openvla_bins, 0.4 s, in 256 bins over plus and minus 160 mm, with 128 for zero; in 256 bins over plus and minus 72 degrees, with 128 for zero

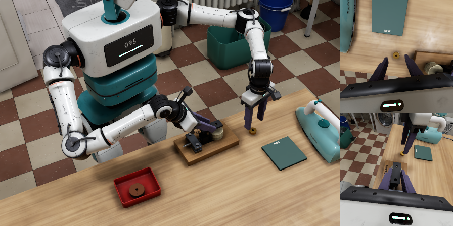R 143 45 1512, 66 25 70, 45 62 -65, 31. L 319 32 1572, 4 70 71, -76 49 -43, 60. Base. Camera 2078, -4 -70 -71

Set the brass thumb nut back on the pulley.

128 133 133 128 128 128 1 128 128 128 128 128 128 120 128 128 128
